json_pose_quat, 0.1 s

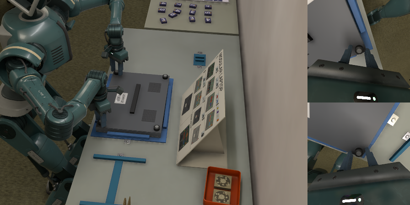R 310 -166 48, 0 0 -100, 63 -78 0, 38. L 309 177 48, 0 0 -100, -80 59 0, 38. Base. Camera 658 -1420 1220, -8 76 -64, 99 12 2
{"right": {"position": [0.310, -0.166, 0.048], "rotation": [0.001, 0.943, 0.333, 0.002], "gripper": 0.038}, "left": {"position": [0.309, 0.177, 0.048], "rotation": [0.000, 0.451, -0.893, -0.001], "gripper": 0.038}, "base": [0.000, 0.000, 0.000]}

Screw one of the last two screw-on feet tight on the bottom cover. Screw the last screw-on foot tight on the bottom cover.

{"right": {"position": [0.310, -0.167, 0.048], "rotation": [0.001, 0.832, 0.555, 0.002], "gripper": 0.021}, "left": {"position": [0.308, 0.177, 0.048], "rotation": [0.000, 0.657, -0.754, -0.001], "gripper": 0.021}}
